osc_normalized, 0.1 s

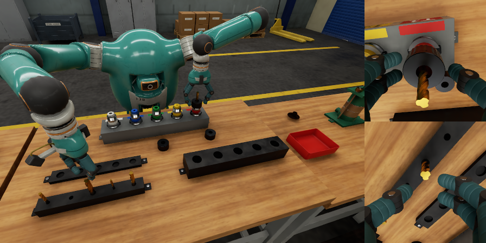R 626 -224 135, 0 0 -100, -74 -68 0, 29, tips 0 -24 146, 12 22 147, -12 22 147. L 352 190 128, 1 0 -100, 17 99 0, 53, tips 0 36 145, 12 -35 146, -12 -35 147. Base. Camera 969 -61 549, -74 22 -63, 26 96 3

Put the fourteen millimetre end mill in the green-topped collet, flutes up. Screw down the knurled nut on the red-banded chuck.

[0.000, 0.000, 0.000, 0.000, 0.000, 0.000, 0.54, 0.000, 0.000, 0.000, 0.000, 0.000, 0.000, 0.000, 0.000, 0.000, 0.000, 0.000, 0.000, 0.000, 0.000, 0.000, 0.15, 0.000, 0.000, 0.000, 0.000, 0.000, 0.000, 0.000, 0.000, 0.000, 0.000, 0.000, 0.000]
